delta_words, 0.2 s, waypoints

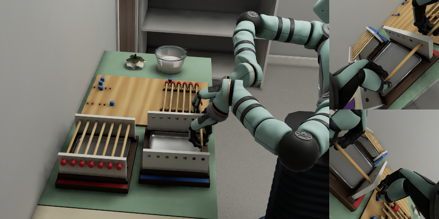R 155 791 1218, -22 97 10, -97 -22 5, 4, tips 13 30 105, 20 47 105, 6 47 106. L 149 804 1064, 17 99 -1, 98 -17 -4, 3, tips 13 -32 105, 20 -47 105, 5 -47 106. Base. Camera 890, 2 54 84, 100 -4 0

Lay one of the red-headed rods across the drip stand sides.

R right 1 up 11 away 15 tipnear 1 ccw 1 open 2t500499500i500501500m500501500 L up 2 tipaway 0 open 1t500500500i500500500m500500500 B500500500
